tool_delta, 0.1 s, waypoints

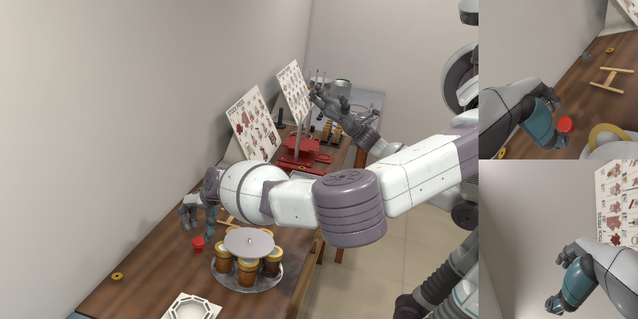R 353 474 1559, -45 -71 -54, -76 -1 64, 80, tips 21 7 153, 33 108 155, 9 108 155. L -65 788 1127, 0 100 0, 68 -1 -73, 57, tips 21 -19 153, 34 -96 155, 9 -98 154. Base. Camera 862, 3 43 90, 100 -7 0

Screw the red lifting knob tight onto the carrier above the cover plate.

R500500500500500501501t499500500i500499500m500501500 L501500503500500500499t500500500i500500500m501500500 B500500500
